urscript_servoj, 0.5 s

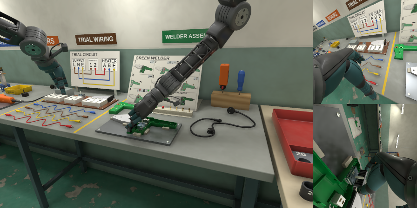R joints 29 29 -112 85 -33 12 -12, 138 31 50, 36 63 -69, -87 49 0, 38, tips 15 11 124, 15 83 125, 7 45 63, -10 43 55. L joints -55 62 -15 130 -28 -44 100, 223 300 195, 5 -14 -99, -97 -25 -1, 96, tips 15 12 123, 21 -106 124, 4 -106 125, -13 -107 122. Torso joints 637. Base. Camera -571 6 399, 93 -10 -36, -13 -99 -4
servoj([0.5129, 0.5134, -1.9615, 1.4766, -0.5680, 0.2025, -0.2124]) # right
rq_move(154) # right
set_thumb([0.015, 0.011, 0.124]) # right
set_index([0.015, 0.083, 0.125]) # right
set_middle([0.007, 0.045, 0.063]) # right
set_ring([-0.010, 0.043, 0.055]) # right
servoj([-0.9678, 1.0890, -0.2614, 2.2755, -0.4966, -0.7678, 1.7494]) # left
rq_move(0) # left
set_thumb([0.015, 0.012, 0.123]) # left
set_index([0.021, -0.106, 0.124]) # left
set_middle([0.004, -0.106, 0.125]) # left
set_ring([-0.013, -0.107, 0.122]) # left
set_torso([0.637])
set_base([0.000, 0.000, 0.0000])

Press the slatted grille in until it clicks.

servoj([0.5746, 0.5558, -2.0199, 1.5886, -0.5707, 0.1448, -0.1769]) # right
rq_move(150) # right
set_thumb([0.015, 0.010, 0.124]) # right
set_index([0.015, 0.084, 0.125]) # right
set_middle([0.007, 0.045, 0.070]) # right
set_ring([-0.010, 0.042, 0.060]) # right
set_base([0.000, 0.000, 0.0001])
